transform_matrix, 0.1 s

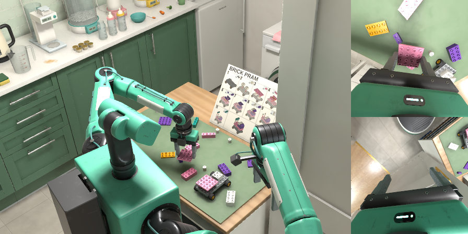R 364 -292 352, 0 0 -100, 30 96 0, 110. L 441 270 83, -1 0 -100, 58 -81 0, 63. Base. Camera -309 -966 1314, 41 70 -58, 83 -55 -8
right matrix: -0.955 0.296 0.000 0.364 0.296 0.955 -0.001 -0.292 -0.001 -0.001 -1.000 0.352; gripper: 0.110
left matrix: 0.812 0.583 -0.007 0.441 0.583 -0.812 -0.004 0.270 -0.008 -0.001 -1.000 0.083; gripper: 0.063
base: 0.000 0.000 0.000

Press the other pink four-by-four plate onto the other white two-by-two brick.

right matrix: -0.955 0.296 0.000 0.364 0.296 0.955 -0.001 -0.292 0.000 -0.001 -1.000 0.352
left matrix: 0.884 0.468 -0.004 0.455 0.468 -0.884 -0.003 0.218 -0.005 0.000 -1.000 0.091; gripper: 0.053
base: 0.000 0.000 -0.001
